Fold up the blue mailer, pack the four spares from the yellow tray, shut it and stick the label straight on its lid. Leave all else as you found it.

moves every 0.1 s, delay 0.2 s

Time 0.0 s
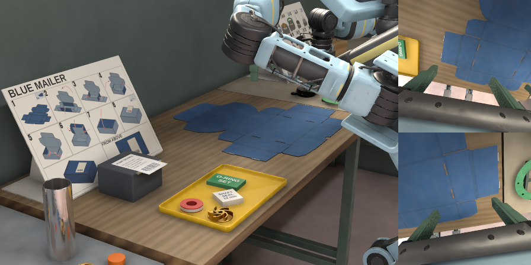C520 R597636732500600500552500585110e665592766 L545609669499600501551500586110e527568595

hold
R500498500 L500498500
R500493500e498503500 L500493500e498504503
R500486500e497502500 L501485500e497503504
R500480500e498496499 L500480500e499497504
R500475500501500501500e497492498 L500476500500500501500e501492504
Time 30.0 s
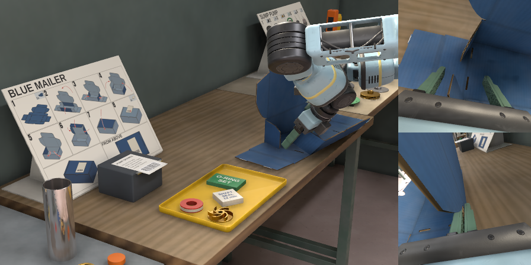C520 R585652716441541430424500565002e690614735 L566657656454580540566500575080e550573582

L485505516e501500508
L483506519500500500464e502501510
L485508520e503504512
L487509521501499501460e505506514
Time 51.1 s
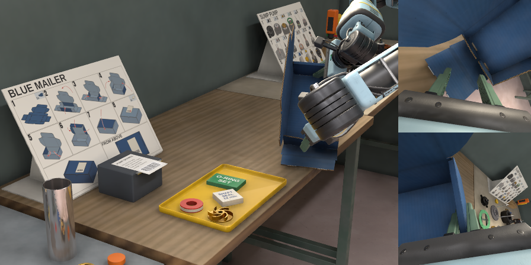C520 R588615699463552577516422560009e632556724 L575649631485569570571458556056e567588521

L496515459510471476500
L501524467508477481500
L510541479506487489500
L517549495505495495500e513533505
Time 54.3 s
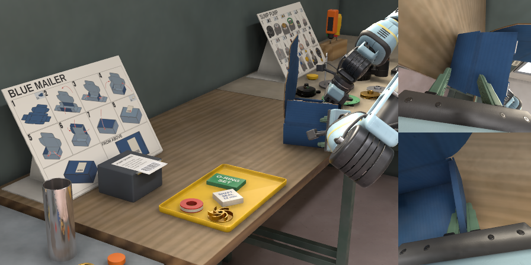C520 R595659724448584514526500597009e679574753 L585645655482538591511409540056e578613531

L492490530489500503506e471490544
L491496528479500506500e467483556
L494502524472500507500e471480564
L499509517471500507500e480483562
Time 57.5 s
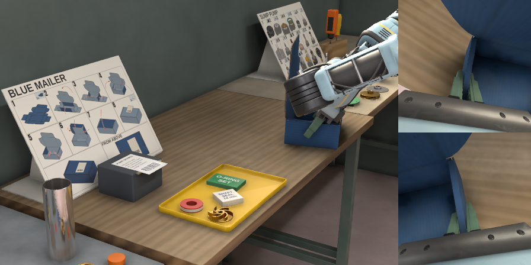C520 R595659725448584514526500597009e680574753 L578654669447584514526500597009e565601597

L500508500499501500507
L500515500497501500500
L500519498497501501500e504504503
L500519497496501501507e503503503
L499517497
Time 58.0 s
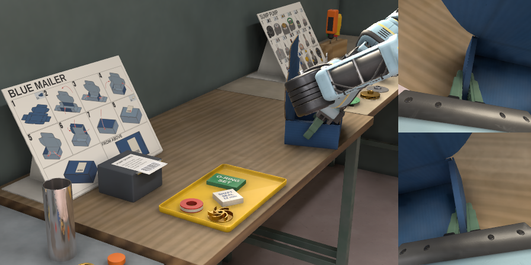C520 R596660725450585514526500597009e679574753 L577656669447584513526502596010e566601597

L499515496496500501500
L499514496
hold
hold
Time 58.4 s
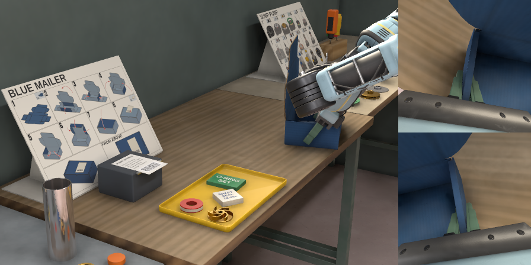C520 R596660725450585514526500597009e679574753 L578659669448584512527503596010e566602597

L498513497
hold
hold
L498503499501499502520
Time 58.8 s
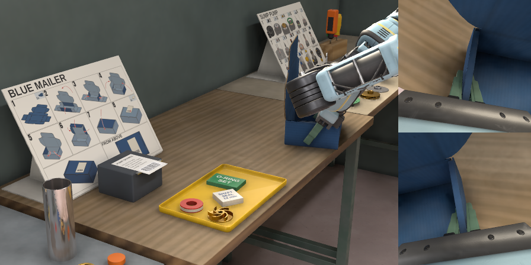C520 R596660725450585514526500597009e679574753 L578659669448585512528504596010e566602597

L500491501504499501500
L508469499504500501500e495490501
L515450494501500499540e493482505
L510449483498501497540e487479496
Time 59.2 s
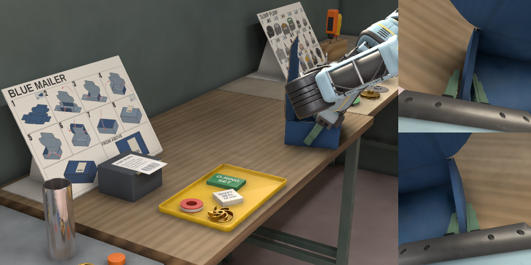C520 R595659724448584514525500597009e680574753 L579656669449585514527500596030e565600596

R498501499500501500500 L498457472497502495540e477467484
R488501487500504500500e481504494 L482471461497503494540e469457466
R476500473500508501500e465510487 L470482454497504494535e472464446
R471501466500510500500e458514482 L465489450497504494500e480476434
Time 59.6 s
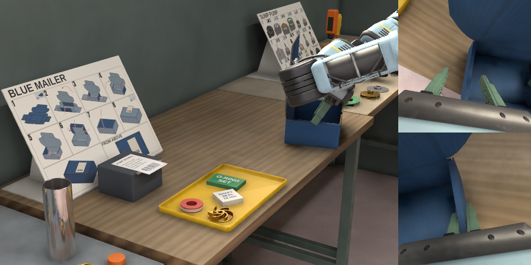C520 R594659724448584515526500596009e676575752 L581635660454588514530500596080e555587590

R470501465500510500500e458514478 L464490450497504494500e488480430
R471501466500510500500e459513476 L465490451497504493500e495481429
R471500467500510501500e461513473 L465490451497505493500e503485430
R471500466500509501500e463512470 L464490451497505494500
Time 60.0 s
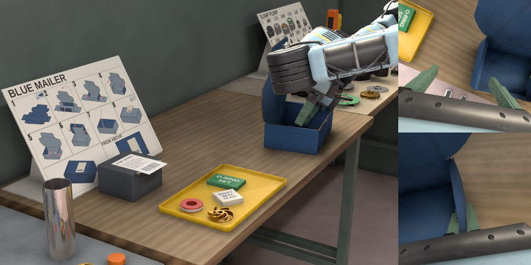C520 R582659709451584522540500592009e658580743 L566630639464592513536501593107e550577560

R473500468500508501521e467511470 L464490451497504494500
R484500480500505501500e480507480 L464490451497504494500
R497497493500502500533e494501494 L465491451496504494500
R508477497500501500500e502488506 L465489453497505495500
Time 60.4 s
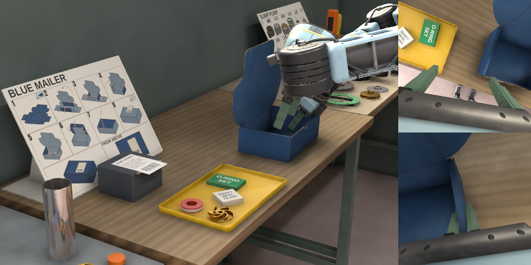C520 R570659696454584528552500586018e644584732 L550626617474596511542501591107e556570532

R516455496499502500500e505476514 L465489452497505494500
R521445500495503497500e511470519 L465490450496504494500
R520447506490506494500e517470521 L465490450496504494500
R508453511480514493500 L464489451497505494500
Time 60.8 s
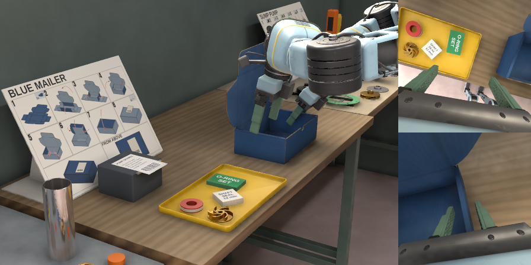C520 R574646694455585528554501584044e647576737 L535621596483598509548500588107e565564516

R494462511471522491500 L467491456497505495500
R486465511466526491500 L479495472498503497500
R483466509466527491500 L493498490
R483468509466527491500
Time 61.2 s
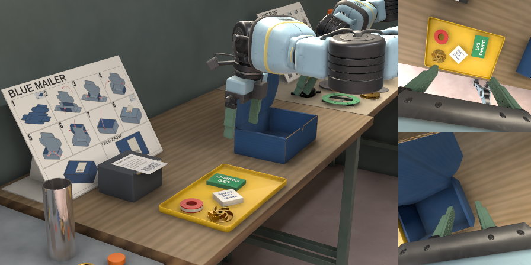C520 R576627698469595507574519565044e653570742 L521617576492600506554500584107e569562510

R482467508466527492500
R481466508466527492500
R480465508466526492500e499501500
R480465509466526492500
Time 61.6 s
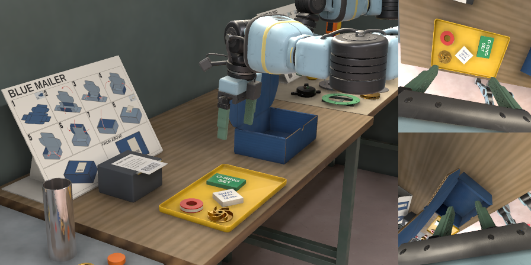C520 R568613702476592468594530515044e654571743 L520616575492600505554500584107e570562510

R480464510466527492500
R479463511466527491500
R480466511469524492500
R487479507481515496500
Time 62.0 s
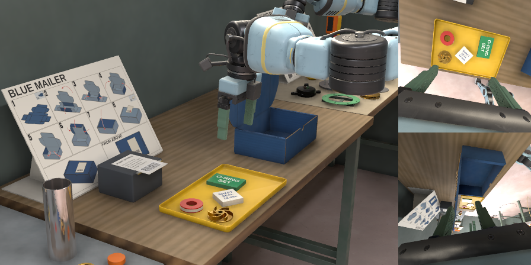C520 R559597706466570437592512464044e653573742 L520616575492600505554500584107e569562510

R495493502493505499500
R500500500499501500500
hold
R500501500
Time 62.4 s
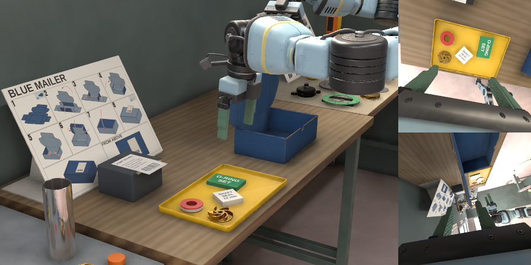C520 R554589708457556429584496447044e653574742 L520617575492600505554500584107e569562510

L500502503500500500473
L500514515501499502500
L500526528502498503500
L501532535503497504500
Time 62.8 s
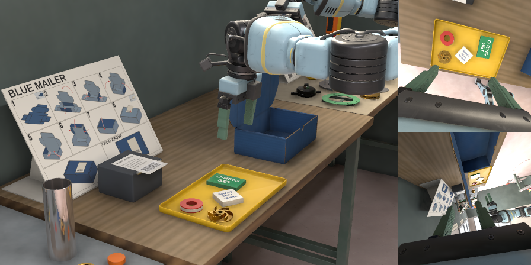C520 R555590708457556429584496446044e653574742 L520617577492600505554500584092e568563511

L501532536503497505500
L501532535503498505500
L501530533503498504500
L501518520502499503500
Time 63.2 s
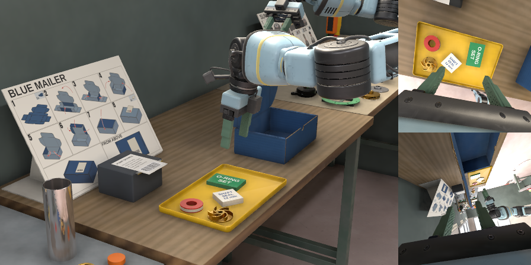C520 R554590708457556429584497446044e653574742 L521631591485599509550500586080e562569520

hold
L500500500
hold
L499503500
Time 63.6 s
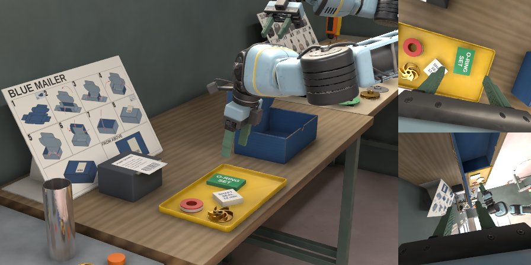C520 R554590708457556429584497446044e653574742 L521637599482598510549500587080e561571523

L496520502
L492538504e495510512
L491544504
L491538504
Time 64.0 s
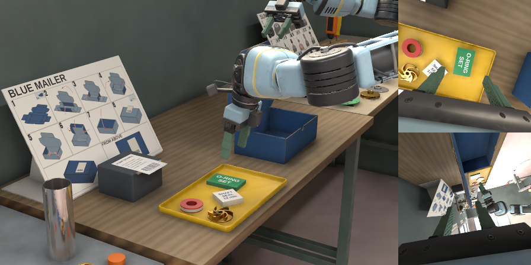C520 R555590708457556429584497446044e654574742 L520643599482598510549500587080e559574525

L496530502
L497518501
L498508501
hold
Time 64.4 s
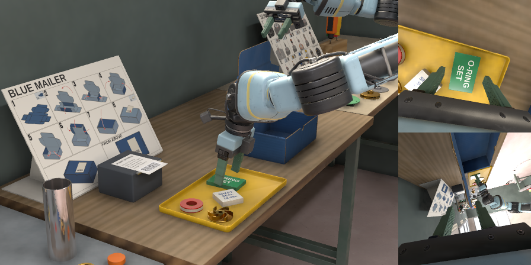C520 R554590708457556429584496446044e654574742 L516658601482598510549500587080e558579530

hold
L500500500500500500496
hold
hold
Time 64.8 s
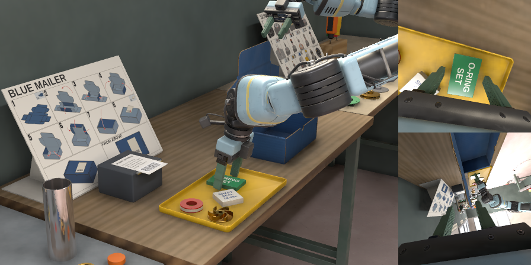C520 R555590708457556429584497446044e654574742 L516660601482598510549500587080e558579530

L500500500500500500496
hold
L500500500500500500496
hold
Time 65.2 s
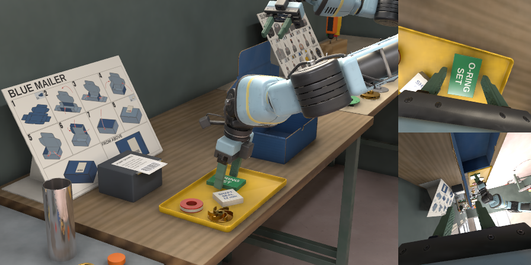C520 R555590708457556429584497446044e654574742 L516660601482598510549500587072e558579530

L500500500500500500496
hold
L500500500500500500496
hold
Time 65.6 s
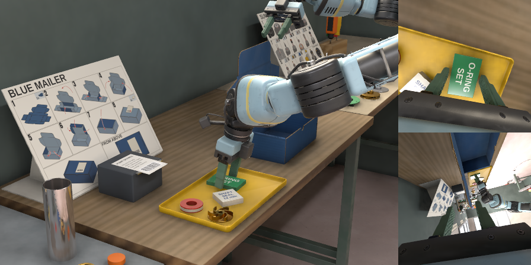C520 R555590708457556429584497446044e654574742 L516660601482598510549500587064e558579530

L500500500500500500496
hold
L500500500500500500496
hold
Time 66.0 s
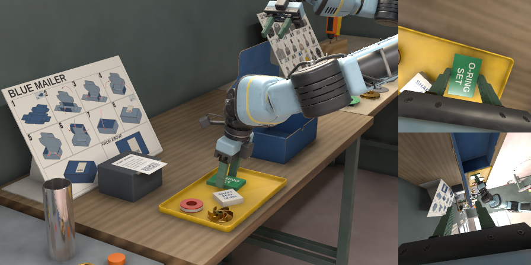C520 R555590708457556429584497446044e654574742 L516660601482598510549500587056e558579530

L500500500500500500496
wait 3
L500500500500500500506
L500501500
hold
hold
L503476499
L506453499
L512446508
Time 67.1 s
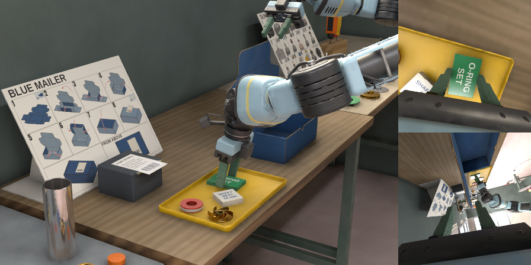C520 R555590708457556429584497446044e654574742 L516659601482598510549500587053e559578529

L519455520e495486504
L524471535500501499500e489493518
L527486546e486501530
L529494550500501500500e485506538
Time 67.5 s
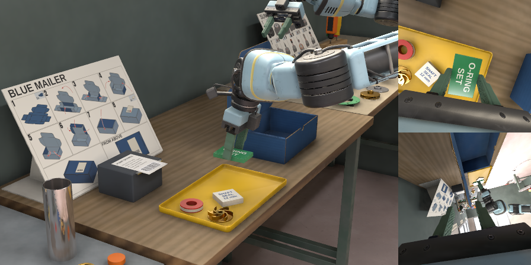C520 R555590708457556429584497446044e654574742 L523638606481598511549500587053e557572530

L529494551500502500500e487506541
L529498550e488508545
L528499551e491507548
L527502551e494508550
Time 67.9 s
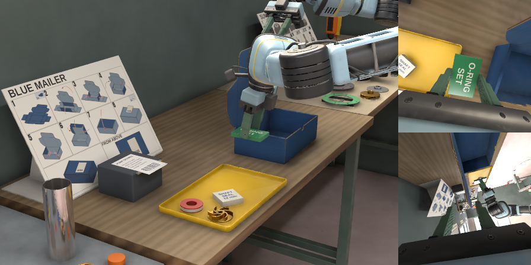C520 R555590708457556429584497446044e653574742 L535635628482598511552500586053e551575548

L526501552e497507551
L524511548501501500500e501511550
L520522544e506514545
L511537530
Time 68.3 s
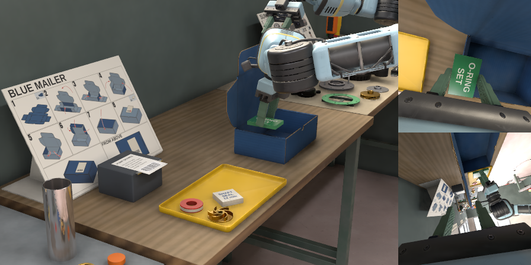C520 R555590708457556429584496446044e653574742 L547636650483598511552500586053e550578570

L503548515
L499542504
L498526500
L499518499
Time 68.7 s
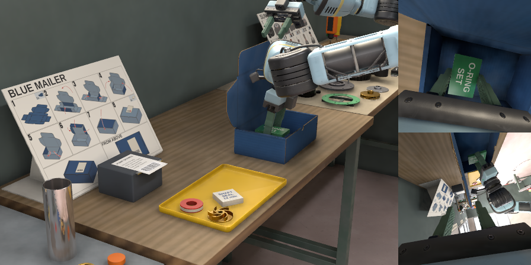C520 R555590708457556429584496446044e654574742 L551653661483598511552500585053e554588579

L500516500499500500514
L500510500
R500500500
hold
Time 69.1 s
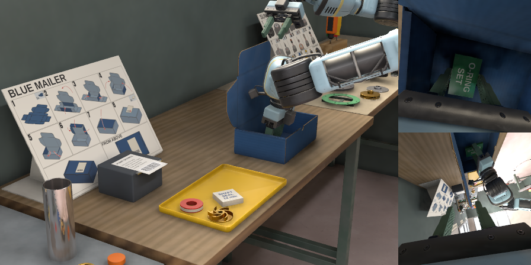C520 R555590708457556429584497446044e654574742 L551660661482598511552500585067e555591580

hold
hold
hold
L501474499e493485497
L502448496500500500509e489473493
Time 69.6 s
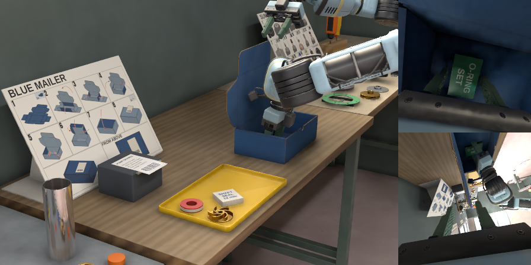C520 R555590708457556429584497446044e654574742 L550661661482598511552500585067e555591580

L498441487500502500500e488471483
L492451475500504500500e490475472
L482470461500506500500e493481457
L475486450500507500500e497486447
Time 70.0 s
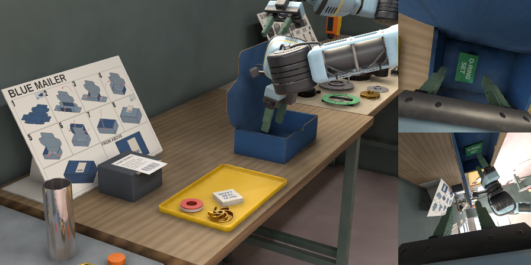C520 R555590708457556429584496446044e654574742 L550639655482598512555500584076e550579573

L472496444500508500500e502490442
L473499444500510500500e507491443
L476499445500510500500
L478501443499511500500
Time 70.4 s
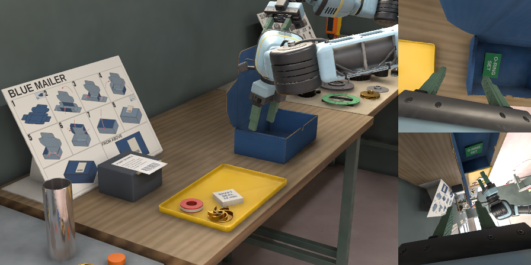C520 R554590708457556429584497446044e654574742 L538635633484598514565500576076e551574548

L479502442499512500500
L481503442500512500500
L482503442500512500500
L481502442500512500500
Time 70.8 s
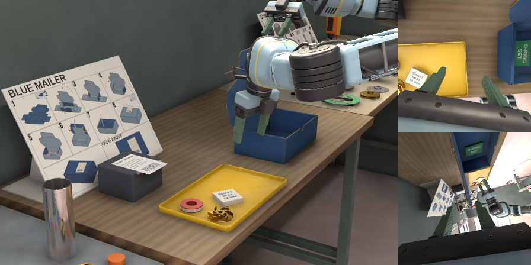C520 R555590708457556429584497446044e654574742 L529636607487598516577500564076e559571526

L481502441500512500500
L481502441500512500500
L481502441499513500500
L481503441499513500500
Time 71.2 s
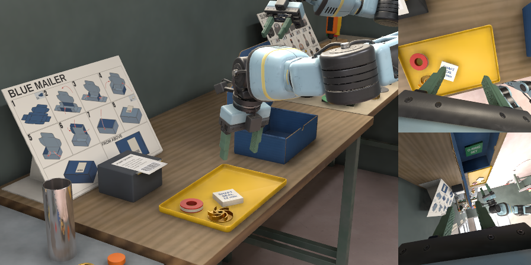C520 R555590708457556429584497446044e654574742 L521636582490598519587499549076e570566510

L482503442500512500500
L483502445500511501500
L489501466500508501500
hold
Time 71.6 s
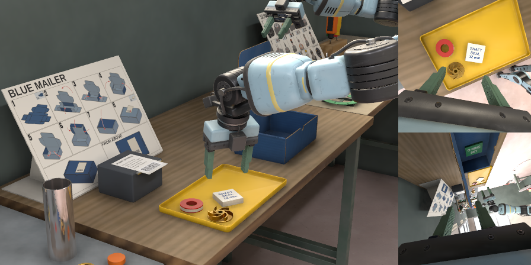C520 R555590708457556429584497446044e654574742 L513637557493598520595500533076e577563502

hold
L500500501
L500503500500500500496
L499520503
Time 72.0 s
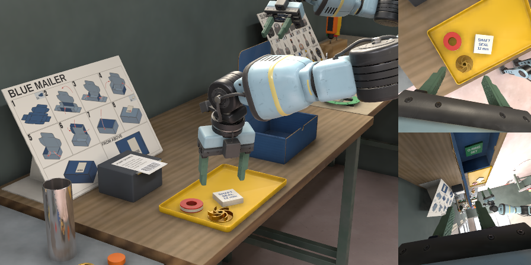C520 R555590708457556429584496446044e654574742 L512638554494598520596500530076e578563502

L499538506500500500497
L499544507e486509513
L499539506e487509513
L498527504e492509509
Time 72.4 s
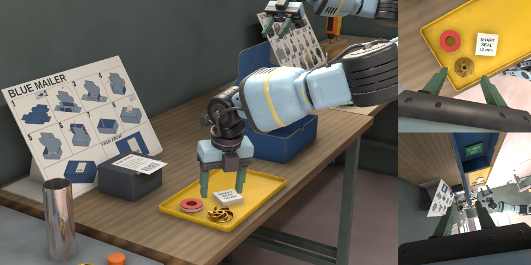C520 R554590708457556429584497446044e654574742 L512651556494598520596500530070e574566506

L501520502
L499509502
hold
hold
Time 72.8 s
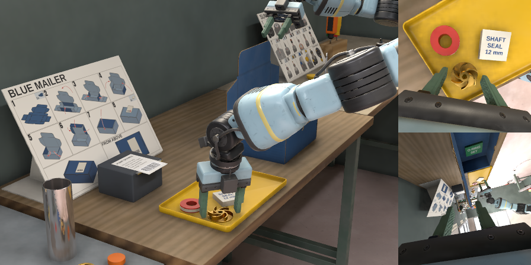C520 R555590708457556429584497446044e654574742 L511660557494598520596500530070e571569509

L501499500500500500496
hold
L500500500500500500496
hold
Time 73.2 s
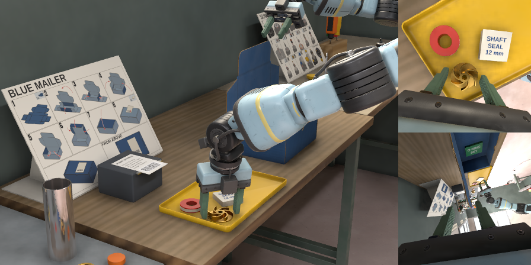C520 R555590708457556429584497446044e654574742 L511660557493598520596500530066e571569509

L500501500500500500496
hold
L500500500500500500496
hold
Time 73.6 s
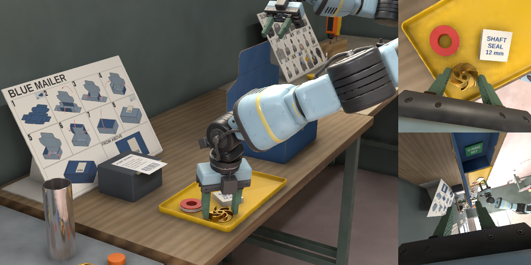C520 R555590708457556429584497446044e654574742 L511660557493598520596500530058e571569509

L500500500500500500496
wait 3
L503474499
L506449500500499500500
L510445513500497500500
L515457531500495499500
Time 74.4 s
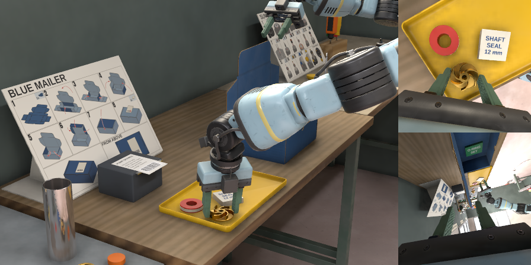C520 R554590708457556429584496446044e653574742 L512653557493598520595500530057e575566505

L517474548500493500500
L517489557500492500500
L518497560500492500500
L519497561500492500500e475508529
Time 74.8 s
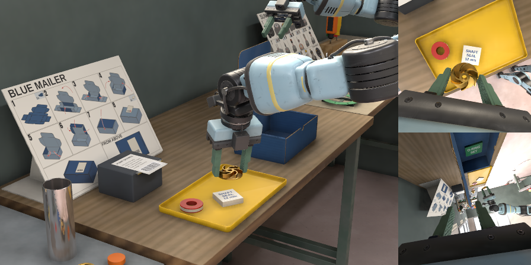C520 R555590708457556429584497446044e654574742 L519637572492598520593500538057e572565507

L519497560500491499500e474507533
L518497559501491499500e475508536
L519498559501491500500e476510540
L518497560500491500500e476510546
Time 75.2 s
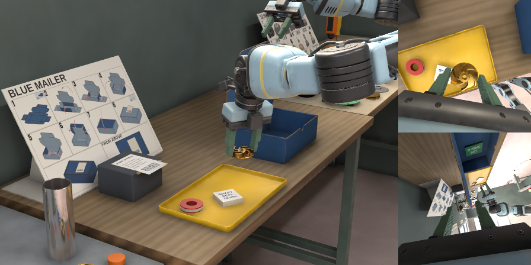C520 R555589708457556429584497446044e654574742 L527636598490598518587500549057e561569521

L518497560500492500500e478509550
L519498560501493500500e482509553
L520499559501495500500e486508554
L522500559500496500500e489508558
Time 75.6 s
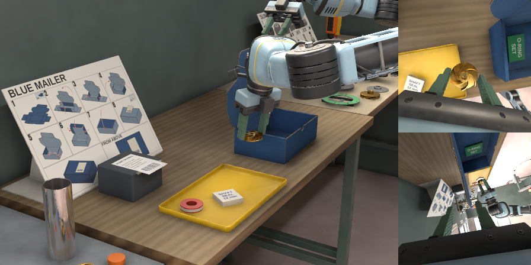C520 R555590708457556429584496446044e654574742 L535635624487598517580500560057e552573542

L522500559500497500500e493507559
L522500559500497500500e498506559
L521500559501497500500e503505560
L521501558501497500500e508505559
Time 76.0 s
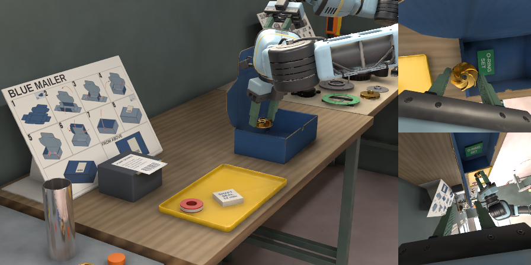C520 R554590708457556429584496446044e654574742 L544635650487598516576500564057e549576568

L522506558500498500500e513506559
L520513554500498500500e517509555
L512532539e518517540
L504547522501499500500e517523524
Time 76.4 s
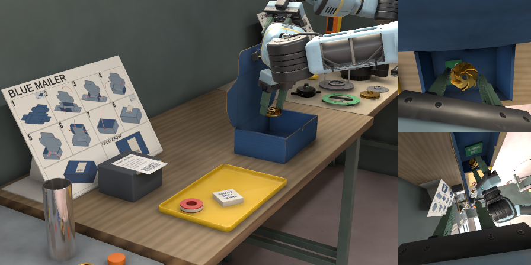C520 R555590708457556429584497446044e654574742 L554637676486598515574500568057e555579594

L499545508e512521511
L498533502
L498525500
L499518500500500500514
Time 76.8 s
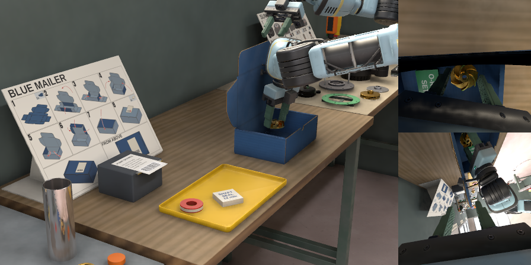C520 R554590708457556429584497446044e654574742 L555654685486598515573500569057e560587601

L499511499
hold
hold
hold
